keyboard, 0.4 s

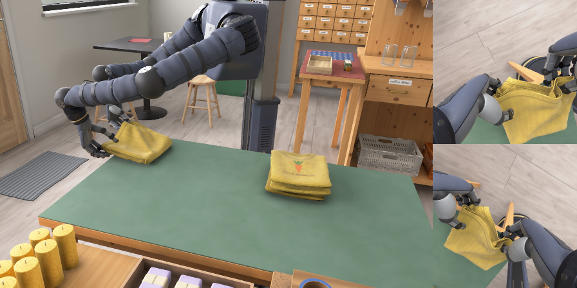R -316 524 1253, 80 39 -46, -39 92 12, 0, tips 15 44 122, 26 56 125, 4 58 124, -12 52 122, -28 54 109. L -352 554 1143, 87 49 6, 49 -86 -14, 36, tips 15 -22 124, 21 -73 125, 4 -74 125, -12 -73 122, -28 -75 109. Base. Camera 583, 1 43 91, 100 -3 0

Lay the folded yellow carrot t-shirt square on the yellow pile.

L> a1 r1 x1 index 0 1 0 middle 0 1 1 ring 0 -1 0 little 0 -2 0
